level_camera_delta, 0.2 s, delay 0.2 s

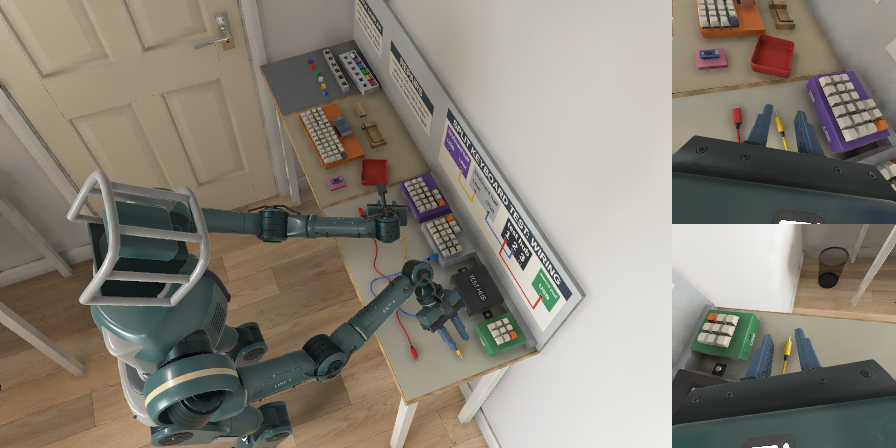R 261 1346 496, 50 64 -58, -76 0 -65, 31. L 101 1347 907, 4 64 77, 100 1 -7, 32. Base. Camera 1406, -3 85 53, 100 3 0

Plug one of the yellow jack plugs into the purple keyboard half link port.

R501542499501500500500 L500542501499500500500 B500500500
